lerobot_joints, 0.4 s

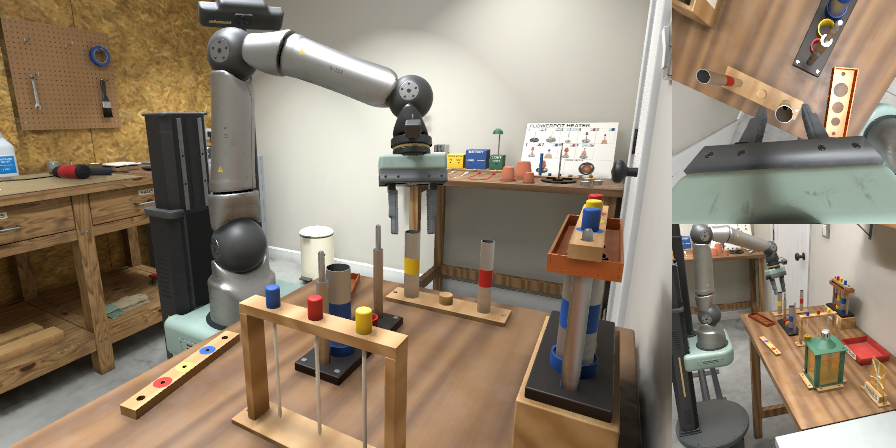R joints 21 -6 34 116 -16 64 80, 418 36 132, 16 -27 -95, -87 -50 0, 50. Torso joints 347. Camera 691 -622 312, -53 81 -24, 84 54 -2
{"j1.pos": 20.9, "j2.pos": -5.7, "j3.pos": 34.2, "j4.pos": 115.7, "j5.pos": -15.8, "j6.pos": 64.5, "j7.pos": 79.7, "grip.pos": 45, "t1.pos": 346.8}

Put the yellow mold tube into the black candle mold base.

{"j1.pos": 20.7, "j2.pos": -4.2, "j3.pos": 34.5, "j4.pos": 118.8, "j5.pos": -17.4, "j6.pos": 60.5, "j7.pos": 81.9, "grip.pos": 45, "t1.pos": 346.8}
